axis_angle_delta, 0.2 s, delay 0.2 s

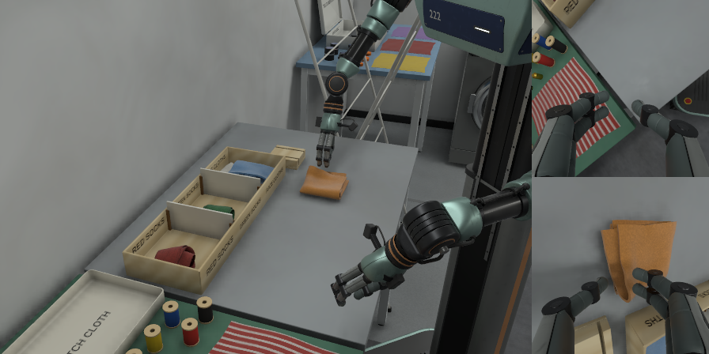R 174 -422 56, 28 31 -91, 62 67 42, 31, tips 0 -25 145, 12 24 146, -12 24 146. L 431 168 106, 33 -42 -85, -94 -8 -33, 29, tips 0 24 145, 12 -22 147, -12 -23 147. Base. Camera 857 807 800, -32 -81 -50, -93 37 -1

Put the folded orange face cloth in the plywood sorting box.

right position: 0.2 2.5 2.1; rotation: -0.74 0.67 0.01 9.9; gripper: 3.7; thumb: 0.0 -0.3 0.0; index: 0.0 0.3 0.0; middle: 0.0 0.3 0.0
left position: 0.0 0.0 0.0; rotation: -0.86 0.51 -0.03 0.1; gripper: 2.9; thumb: 0.0 -0.1 0.0; index: 0.0 0.1 0.0; middle: 0.0 0.0 0.0
base: 0.0 0.0 0.0
